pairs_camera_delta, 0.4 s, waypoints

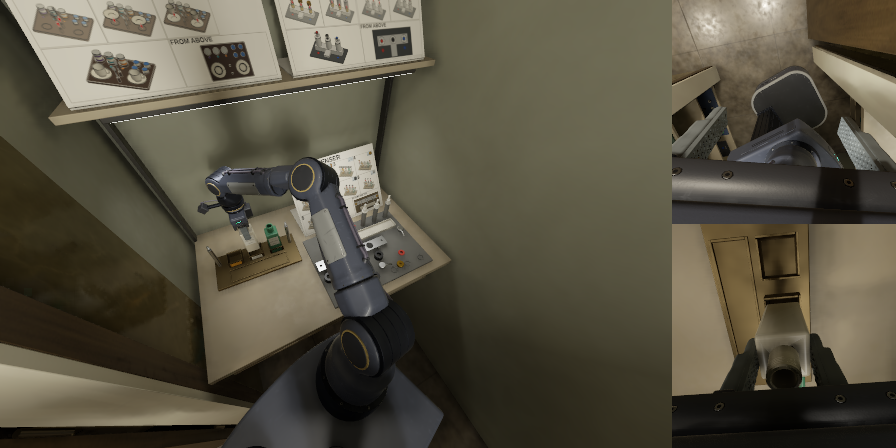R -325 27 811, 0 67 75, -41 -68 61, 45. L -411 418 147, 0 66 75, -19 -74 65, 110. Base. Head -45 48. Camera 778, 0 -66 -75

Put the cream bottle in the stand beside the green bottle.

R: position x=+2 y=+4 z=+3 grip=-10 | L: position x=+0 y=+0 z=+0 | base forward=+0 left=+0 turn_left=+0.0
